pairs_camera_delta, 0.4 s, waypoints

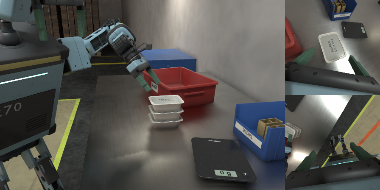R -213 -165 596, 0 94 34, -60 28 -75, 110. L 44 -43 919, 61 79 1, -37 30 -88, 110. Camera 453, 0 -94 -34

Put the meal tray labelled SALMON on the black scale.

R: position x=+1 y=+0 z=+0 rotation rx=+0.0 ry=+0.0 rz=+0.0 | L: position x=+1 y=+17 z=-23 rotation rx=+1.7 ry=-26.5 rz=-10.0
